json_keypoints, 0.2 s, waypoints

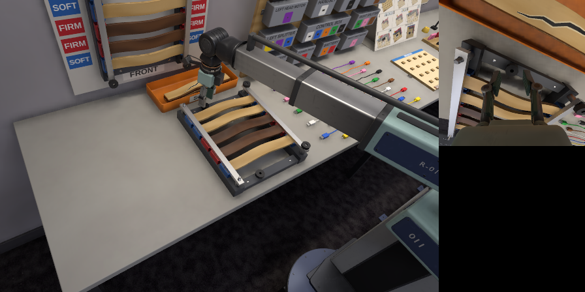R 267 -780 825, 0 0 -100, -87 -49 0, 43. Base. Camera 726 -148 1517, -43 -47 -77, -84 53 14
{"arm": {"points": [266.9, -779.2, 945.3, 294.4, -764.1, 825.2, 238.9, -794.9, 825.3]}, "base": [0.0, 0.0, 0.000]}

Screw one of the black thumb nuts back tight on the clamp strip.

{"arm": {"points": [266.9, -779.2, 928.1, 294.4, -764.1, 808.0, 238.9, -794.9, 808.2]}, "base": [-0.1, 0.0, 0.000]}
